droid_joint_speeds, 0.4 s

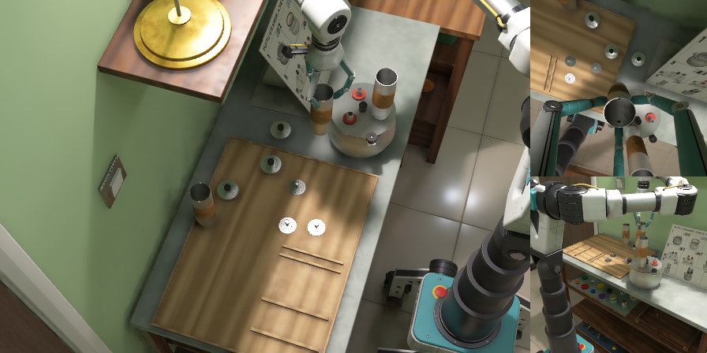R joints 90 48 -79 97 -89 100 -29, 511 -182 290, 1 1 -100, -21 -98 -1, 47, tips 0 -28 199, 26 16 199, -26 16 199. Torso joints 442. Base. Camera 292 788 1747, 17 -44 -88, -96 -29 -4

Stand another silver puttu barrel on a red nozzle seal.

[0.04, 0.62, 0.09, 0.26, 0.09, 0.10, -1.03, 0.82, 0.000, 0.000, 0.000, 0.000, 0.000, 0.000, 0.000, 0.000, 0.000, 0.003, 0.000, 0.000, 0.000]
